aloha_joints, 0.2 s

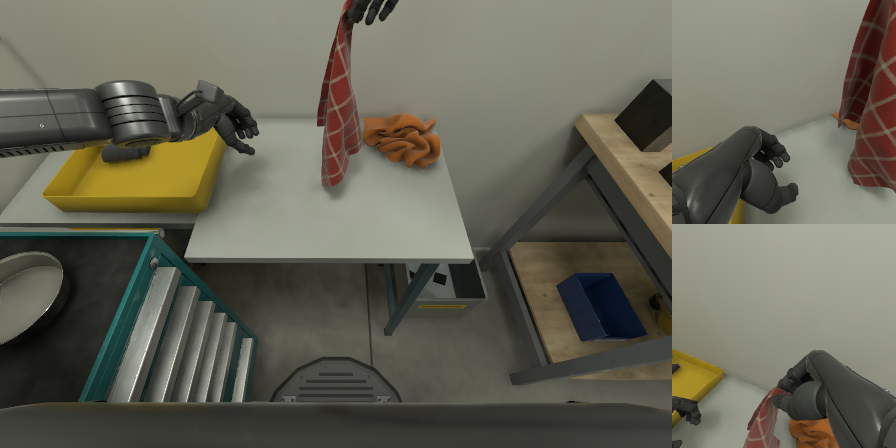R joints 124 32 -105 92 85 -46 76, 571 -27 355, 14 48 -87, 98 2 18, 0, tips 16 41 125, 21 52 126, 4 49 126, -13 47 122, -28 49 109. L joints 112 55 -122 113 48 -33 93, 531 172 146, 16 -41 -90, -99 -3 -17, 30, tips 15 -24 124, 21 -70 125, 4 -69 126, -12 -70 122, -28 -72 109. Torso joints 328. Base. Head 0 55. Camera 73 1 528, 56 0 -83, 0 -100 0
[1.954, 0.961, -2.137, 1.966, 0.846, -0.570, 1.620, 0.31, 0.015, -0.024, 0.124, 0.021, -0.070, 0.125, 0.004, -0.069, 0.126, -0.012, -0.070, 0.122, -0.028, -0.072, 0.109, 2.158, 0.559, -1.837, 1.611, 1.491, -0.800, 1.323, 0.00, 0.016, 0.041, 0.125, 0.021, 0.052, 0.126, 0.004, 0.049, 0.126, -0.013, 0.047, 0.122, -0.028, 0.049, 0.109, 0.328, 0.000, 0.000, 0.000, 0.001, 0.960]

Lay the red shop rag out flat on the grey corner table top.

[1.860, 0.947, -2.038, 2.014, 0.678, -0.748, 1.879, 0.31, 0.015, -0.024, 0.124, 0.021, -0.070, 0.125, 0.004, -0.069, 0.126, -0.012, -0.070, 0.122, -0.028, -0.072, 0.109, 2.195, 0.495, -1.884, 1.623, 1.342, -0.889, 1.626, 0.00, 0.016, 0.057, 0.119, 0.020, 0.043, 0.122, 0.005, 0.043, 0.123, -0.013, 0.047, 0.122, -0.028, 0.048, 0.109, 0.328, 0.000, 0.000, 0.000, 0.001, 0.959]
